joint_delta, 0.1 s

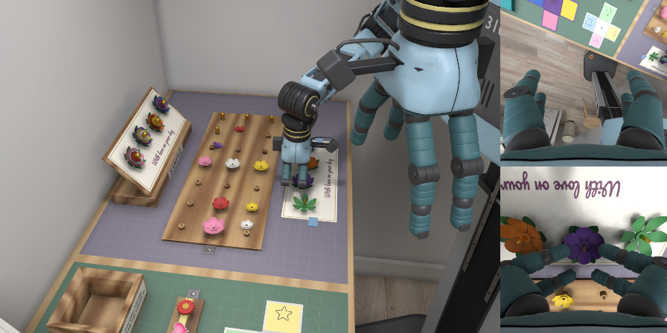R joints -24 49 -15 124 -146 82 145, 274 -279 2, 0 0 -100, 35 94 0, 31, tips 19 -23 109, 19 24 110, -19 18 107, -19 -18 107. L joints 140 63 -105 124 -54 103 -28, 330 220 440, 0 0 -100, 0 -100 0, 112, tips 19 66 131, 19 -66 131, -19 -66 131, -19 66 131. Torso joints 787. Base. Camera 534 523 715, -15 -77 -62, -98 20 -2

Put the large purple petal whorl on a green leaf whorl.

R500503505507505506502514t500491506i500509507m500512507r500488507 B500500500
